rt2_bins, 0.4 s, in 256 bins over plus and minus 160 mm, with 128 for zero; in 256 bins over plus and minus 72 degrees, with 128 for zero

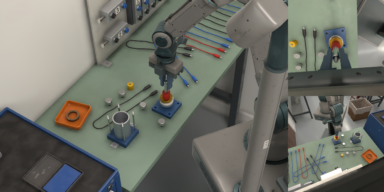R 402 214 128, 0 0 -100, -85 -53 0, 17. Base. Camera -678 629 1336, 65 -20 -74, -34 -94 -5

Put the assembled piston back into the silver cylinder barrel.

0 128 128 140 128 128 128 255 128 128 128
